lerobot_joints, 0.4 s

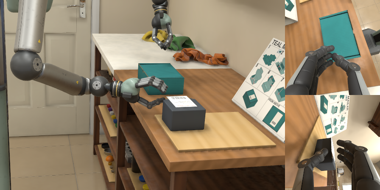R joints -15 30 -40 100 70 -6 27, 485 -360 969, 90 -44 -2, -1 -6 100, 23, tips 0 -21 145, 23 20 147, 0 20 146, -23 20 147. L joints 81 31 -89 70 -65 20 110, 627 93 1046, -3 -53 -85, -93 31 -17, 0, tips 0 6 144, 23 -4 146, 0 -8 147, -23 -4 146. Torso joints 885. Base. Camera -8 -1859 1489, 26 91 -32, 97 -25 5
{"right_j1.pos": -14.8, "right_j2.pos": 30.4, "right_j3.pos": -40.4, "right_j4.pos": 100.4, "right_j5.pos": 70.3, "right_j6.pos": -5.6, "right_j7.pos": 27.1, "right_grip.pos": 19, "right_thumb_x.pos": 0.0, "right_thumb_y.pos": -21.5, "right_thumb_z.pos": 144.9, "right_index_x.pos": 23.0, "right_index_y.pos": 20.0, "right_index_z.pos": 146.5, "right_middle_x.pos": 0.0, "right_middle_y.pos": 19.6, "right_middle_z.pos": 146.2, "right_ring_x.pos": -23.0, "right_ring_y.pos": 20.1, "right_ring_z.pos": 146.6, "left_j1.pos": 80.8, "left_j2.pos": 31.5, "left_j3.pos": -88.9, "left_j4.pos": 70.2, "left_j5.pos": -64.5, "left_j6.pos": 19.9, "left_j7.pos": 109.5, "left_grip.pos": 0, "left_thumb_x.pos": 0.0, "left_thumb_y.pos": 6.2, "left_thumb_z.pos": 144.4, "left_index_x.pos": 23.0, "left_index_y.pos": -4.2, "left_index_z.pos": 145.9, "left_middle_x.pos": 0.0, "left_middle_y.pos": -8.2, "left_middle_z.pos": 147.3, "left_ring_x.pos": -23.0, "left_ring_y.pos": -4.1, "left_ring_z.pos": 145.8, "t1.pos": 885.3, "forward.pos": 0.0, "left.pos": 0.0, "turn_left.pos": 0.0}

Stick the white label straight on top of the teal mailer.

{"right_j1.pos": -12.7, "right_j2.pos": 31.0, "right_j3.pos": -37.5, "right_j4.pos": 97.9, "right_j5.pos": 66.3, "right_j6.pos": -7.2, "right_j7.pos": 29.3, "right_grip.pos": 19, "right_thumb_x.pos": 0.0, "right_thumb_y.pos": -21.5, "right_thumb_z.pos": 144.9, "right_index_x.pos": 23.0, "right_index_y.pos": 20.1, "right_index_z.pos": 146.5, "right_middle_x.pos": 0.0, "right_middle_y.pos": 19.0, "right_middle_z.pos": 145.6, "right_ring_x.pos": -23.0, "right_ring_y.pos": 20.5, "right_ring_z.pos": 146.2, "left_j1.pos": 80.8, "left_j2.pos": 31.5, "left_j3.pos": -88.9, "left_j4.pos": 70.3, "left_j5.pos": -64.5, "left_j6.pos": 19.9, "left_j7.pos": 109.6, "left_grip.pos": 0, "left_thumb_x.pos": 0.0, "left_thumb_y.pos": 3.7, "left_thumb_z.pos": 142.9, "left_index_x.pos": 23.0, "left_index_y.pos": -4.6, "left_index_z.pos": 146.0, "left_middle_x.pos": 0.0, "left_middle_y.pos": -4.4, "left_middle_z.pos": 145.9, "left_ring_x.pos": -23.0, "left_ring_y.pos": -4.5, "left_ring_z.pos": 146.0, "t1.pos": 884.8, "forward.pos": -0.1, "left.pos": 0.0, "turn_left.pos": 0.0}
